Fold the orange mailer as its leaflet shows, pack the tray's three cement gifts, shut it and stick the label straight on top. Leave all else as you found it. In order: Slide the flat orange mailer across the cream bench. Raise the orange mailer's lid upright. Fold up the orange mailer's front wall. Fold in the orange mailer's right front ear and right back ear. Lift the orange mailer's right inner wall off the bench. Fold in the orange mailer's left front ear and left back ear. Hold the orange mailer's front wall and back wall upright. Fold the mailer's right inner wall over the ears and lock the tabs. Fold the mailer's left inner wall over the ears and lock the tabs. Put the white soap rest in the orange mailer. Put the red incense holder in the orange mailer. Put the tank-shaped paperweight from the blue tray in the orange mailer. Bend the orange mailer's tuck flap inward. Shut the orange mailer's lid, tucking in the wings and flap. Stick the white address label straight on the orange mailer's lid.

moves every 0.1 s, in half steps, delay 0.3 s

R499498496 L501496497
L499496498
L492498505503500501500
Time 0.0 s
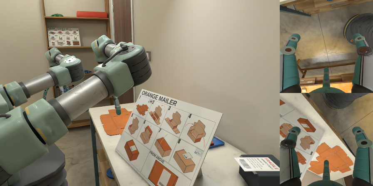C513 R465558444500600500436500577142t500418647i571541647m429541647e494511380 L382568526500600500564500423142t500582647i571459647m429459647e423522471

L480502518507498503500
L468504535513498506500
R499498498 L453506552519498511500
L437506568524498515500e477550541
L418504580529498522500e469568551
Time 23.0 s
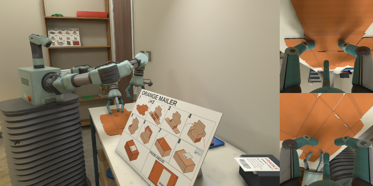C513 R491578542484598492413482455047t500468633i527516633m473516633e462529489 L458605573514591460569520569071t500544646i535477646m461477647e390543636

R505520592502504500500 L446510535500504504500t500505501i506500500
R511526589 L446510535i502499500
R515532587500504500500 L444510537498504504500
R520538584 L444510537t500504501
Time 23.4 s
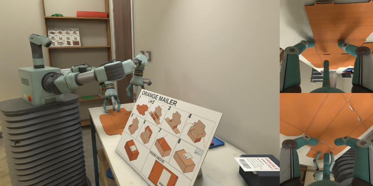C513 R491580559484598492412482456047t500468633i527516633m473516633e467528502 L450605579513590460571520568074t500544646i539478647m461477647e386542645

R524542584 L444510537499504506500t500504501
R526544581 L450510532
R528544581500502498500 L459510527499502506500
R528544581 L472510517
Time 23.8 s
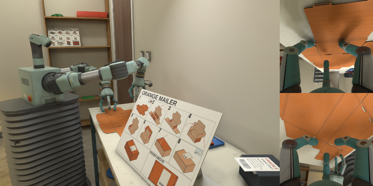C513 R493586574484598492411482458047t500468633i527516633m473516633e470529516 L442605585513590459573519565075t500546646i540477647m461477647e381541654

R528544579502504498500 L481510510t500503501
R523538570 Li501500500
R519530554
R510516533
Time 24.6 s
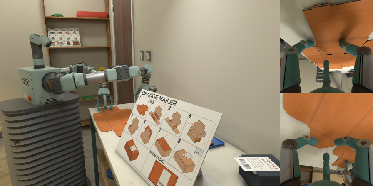C513 R502600598484598493410483459047t500468633i527516633m473516633e471537544 L436605589512590459575519564076t500546647i540477647m461477647e377540660

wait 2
R496496500 Lt500501501
R494494501
hold
Lt500501500
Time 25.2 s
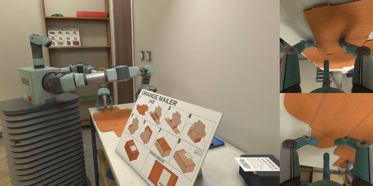C513 R502600598484598493410482459047t500468633i527516633m473516633e470537545 L436605589512591459575519564076t500546647i540477647m461477647e377540660

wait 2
R504486483
R514478466
R529476436500504500500
R540480415500508500500
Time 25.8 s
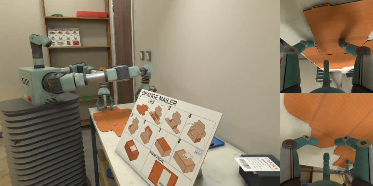C513 R502600599484598493410482459047t500468633i527516633m473516633e470537545 L436605589512591459575519564075t500546647i540477647m461477647e377540660

R548490398500510500500
R551498391500514500500
R551504389500514498500
R551508389500516498500
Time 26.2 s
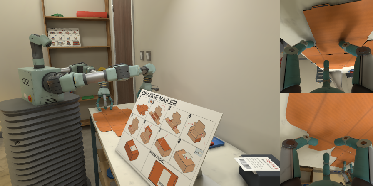C513 R506597590484598493410482461047t500468633i527516633m473516633e471535539 L436605590512591459575519564075t500546647i540477647m461477647e377540660

R551508387500514498500 L492504501
R551508387498516500500 L492494501
R551506387498514500500 L492482501
R549506389500514500500 L494470501
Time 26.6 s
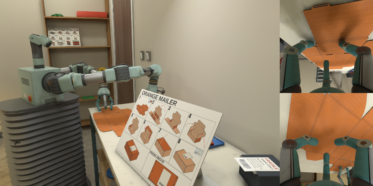C513 R515597572484599495407483468047t500468633i527516633m473516633e472536528 L436605589512591459575519564075t500546647i540477647m461477647e377540660

R542510400500512498500 L496460500t500499500
R534516417500512498500 L496458498
R521528443 L496462498
R508540467 L496470500
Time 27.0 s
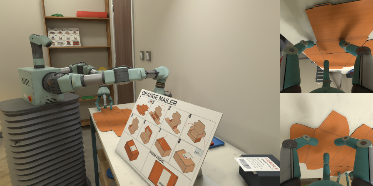C513 R525599553483598496404482476047t500468633i527516633m473516633e472537522 L435604590510591459574521564076t500547647i540477647m461477647e376539660

R498544486 L498480500
R491542495
R488532497
R481522496
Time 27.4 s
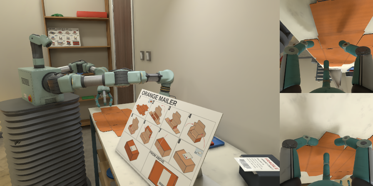C513 R530604542483599497403483481047t500468633i527516633m473516633e472541522 L435598589510591459574521564076t500546647i540477647m461477647e376535660

R471510495
R461502495 L496498500
R455498491
R453498492
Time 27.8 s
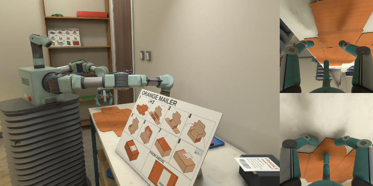C513 R529610541483599497403483482047t500468633i527516633m473516633e472544519 L435596589510591459574521564076t500546647i540477647m461477647e376535660

R453498492
R453498494
R453498494t500501500
R453498494
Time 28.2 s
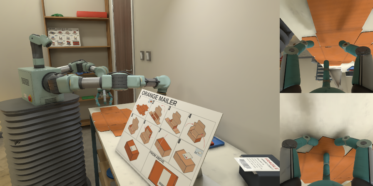C513 R523611540484599497403483482047t500468632i527516633m473516633e471543508 L435596589510591459574521564076t500546647i540477647m461477647e376535660

R459498493
R467496494
R479488496
R490480501
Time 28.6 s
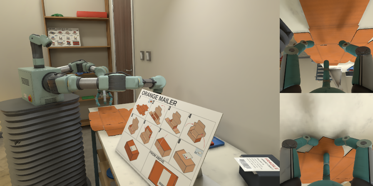C513 R516611539484599497403484482046t500469632i527516633m473516633e468543500 L435597590510591459574521564076t500546647i540477647m461477647e376535660

R500466504
R503456510
R498454531500498500500
R491462556500494500500
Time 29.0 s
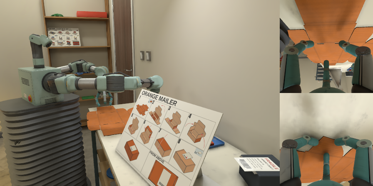C513 R513610538484599497403483482046t500469632i527516633m473516633e467543496 L435597590510591459574521564076t500546647i540477647m461477647e376535660

R482468583500490500500 L499498492
R478474601500488500500 L500498486
R473476614500486500500 L505498475500498500500
R472480616500486500500 L506498467
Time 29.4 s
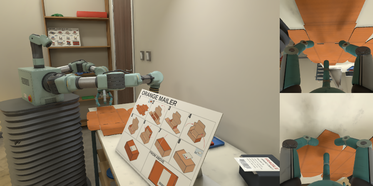C513 R513603542483599497403483481046t500469632i527516633m473516633e468540499 L435597590510591459574521564076t500546647i540477647m461477647e376535660

R472482618500486500500 L507498461
R472486616500486500500 L507498459500498500500
R472492618500486500500 L507498461
R470498618500486500500 L508498463500496498500
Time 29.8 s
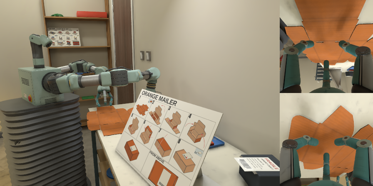C513 R509600560484599495405483473046t500469632i527516633m473516633e471537511 L436597586510591459573522565076t500546647i540477647m461477647e378535657

R470502618502486500500 L506498467
R472502616502486500500 L505498473
R476502600502488500500 L500498482
R480500581500490500500
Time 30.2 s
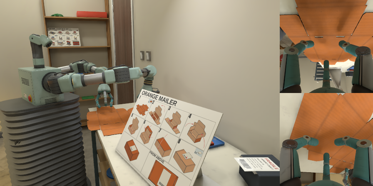C513 R505599580484598493408482466046t500469632i527516633m473516633e472536527 L438597580510591459572522566076t500546647i540477647m461477647e381535652

R486498548
R491498523
hold
hold
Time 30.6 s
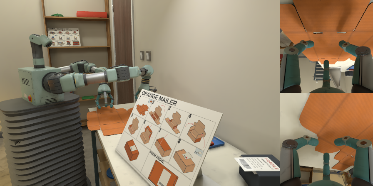C513 R502600598484598493411482459046t500469632i527516633m473516633e471537543 L439597576511591459572521566076t500546647i540477647m461477647e383535650

L498496500
hold
R496498500500500498500 L498502500
R494504499502500498500 L496510498500498500500
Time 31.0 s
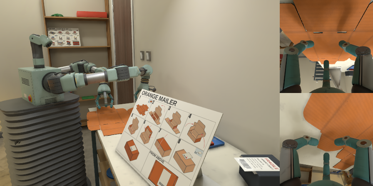C513 R501600601484598492411482458046t500469632i527516633m473516633e470537546 L439597576511591459572521566076t500546647i540477647m461477647e383535650

R494512499502500496500 L496524497
R494520499503500496500 L496534497500496500500
R494524499503498496500 L498538496
R494526499503498496500 L496534498
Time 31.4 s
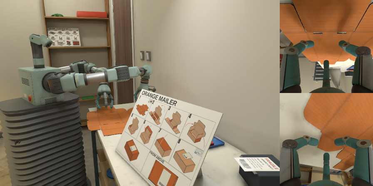C513 R501600601485599493411483458046t500469632i527516633m473516633e470537546 L439598576511591459572521567076t500546647i540477647m461477647e383535650

R492526499503498494500 L496526498
R492526499 L496522500
R492524499501500494500 L496520500
R494520499502500496500 L496524498
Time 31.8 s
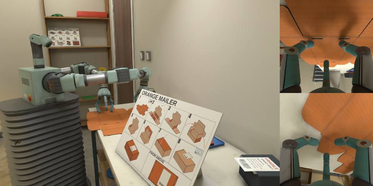C513 R500605601487599494411486457046t500469632i527516633m473516633e471540544 L439604576512591459570521568076t500546647i540477647m461477647e383539650

R496514498502500496500 L496524498
R498508500 L496524498t500501500i501502501
hold
Li501504502
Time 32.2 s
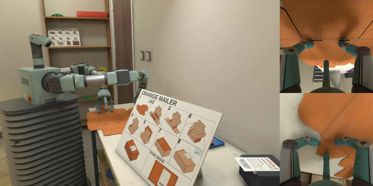C513 R499609601491599495411489456046t500469632i527516633m473516633e472542542 L439605576513591460571520568075t500545646i539475646m461477647e383540650

Lt500502501
L494522499498498502500t500503501i502505502
R498498498
R496502498 Li502506502
R494506497
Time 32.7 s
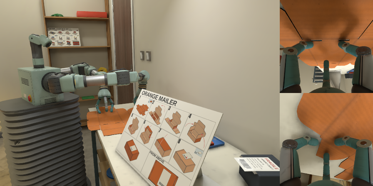C513 R499610601491600496411490456046t500469632i527516633m473516633e472543541 L439605576512591460571520567075t500544646i539475646m461477647e384540649

R490508497500498502500 L496524498t500503502
R490508497 L496524498t500503502i503506502
R490506497 Li503507502
R489504495t500499500 Lt500504501
R487502495 Li503508502
